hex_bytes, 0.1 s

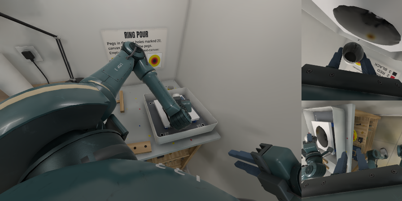R 262 336 106, -18 80 57, 46 58 -67, 26. L 142 367 414, 17 35 92, -97 24 9, 45. Base. Head 47 42. Camera 492, 0 67 74, 100 0 0

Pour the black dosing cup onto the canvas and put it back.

800800800800800800C498008008008008008009CA800800800800800
